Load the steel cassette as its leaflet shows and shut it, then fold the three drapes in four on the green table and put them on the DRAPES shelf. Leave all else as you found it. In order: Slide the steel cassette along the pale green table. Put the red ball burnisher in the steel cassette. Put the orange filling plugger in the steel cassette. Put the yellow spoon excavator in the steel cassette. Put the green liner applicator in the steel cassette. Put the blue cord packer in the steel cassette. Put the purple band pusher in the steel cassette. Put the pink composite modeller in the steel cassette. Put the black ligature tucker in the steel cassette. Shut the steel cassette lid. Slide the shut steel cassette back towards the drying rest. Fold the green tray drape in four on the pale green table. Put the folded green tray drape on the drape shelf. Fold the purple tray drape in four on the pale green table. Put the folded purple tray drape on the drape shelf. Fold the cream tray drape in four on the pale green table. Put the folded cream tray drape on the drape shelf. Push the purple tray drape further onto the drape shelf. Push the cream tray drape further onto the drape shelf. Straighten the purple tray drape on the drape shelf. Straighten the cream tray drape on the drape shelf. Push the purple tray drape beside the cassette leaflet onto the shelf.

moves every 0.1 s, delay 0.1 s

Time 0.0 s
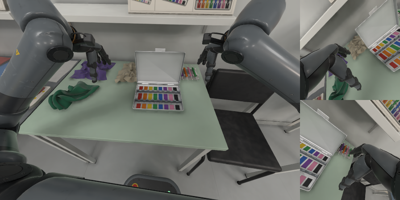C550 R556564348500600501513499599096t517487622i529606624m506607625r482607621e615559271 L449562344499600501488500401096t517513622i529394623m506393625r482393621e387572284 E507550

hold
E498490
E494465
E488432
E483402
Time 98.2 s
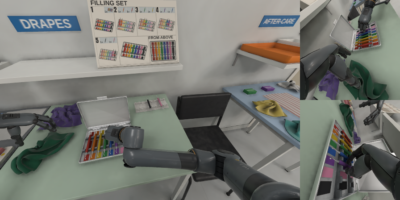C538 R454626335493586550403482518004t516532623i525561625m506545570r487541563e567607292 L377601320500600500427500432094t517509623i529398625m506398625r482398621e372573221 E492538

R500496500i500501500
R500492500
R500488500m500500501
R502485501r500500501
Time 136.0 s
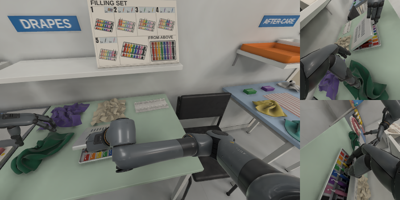C538 R449610311491592538401493492006t517530624i525561625m506544575r487541567e562594304 L377601320500600500427500432094t517509623i529398625m506398625r482398621e372573221 E492538

R500505498t499500500
R500505498t499501500
R501505498
R501505499
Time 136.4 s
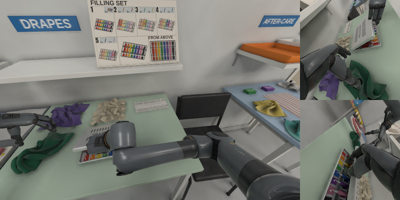C538 R449612310491592538401493492006t517530624i525561625m506544575r487541567e562595303 L377601320500600500427500432094t517509623i529398625m506398625r482398621e372573221 E492538

R500505499
R500506498t499501499
R500506498
R500505499
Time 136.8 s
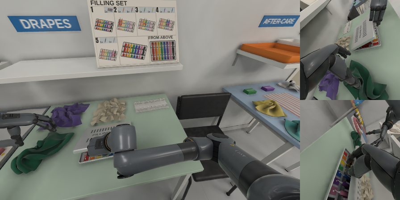C538 R449615309491592538401493492005t516531624i525561625m506544575r487541567e563596302 L377601320500600500427500432094t517509623i529398625m506398625r482398621e372573221 E492538

R501505499t500501500
R501505499
R500506499
R500506499
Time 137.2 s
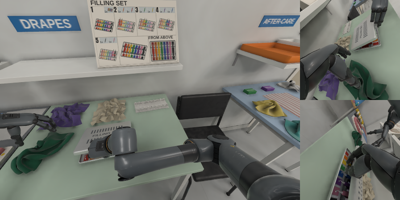C538 R449617309491592538401493492004t517532623i525561625m506544575r487541567e564597301 L377601320500600500427500432094t517509623i529398625m506398625r482398621e372573221 E492538

R500505499
R500505499
R500506499
R500506499
